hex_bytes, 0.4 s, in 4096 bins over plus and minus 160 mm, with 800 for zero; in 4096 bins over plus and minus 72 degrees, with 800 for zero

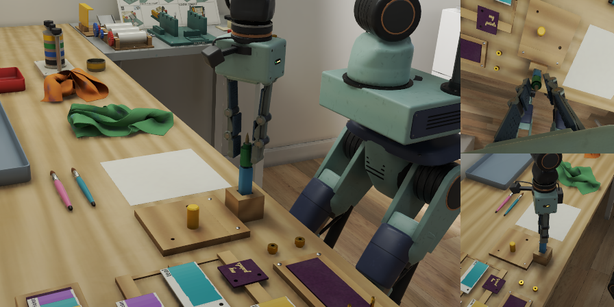R 40 391 943, 0 100 0, -86 0 51, 31. Camera 520, 1 39 92, 100 -4 0

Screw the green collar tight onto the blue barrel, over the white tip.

8008008007FF7FF7F6E33
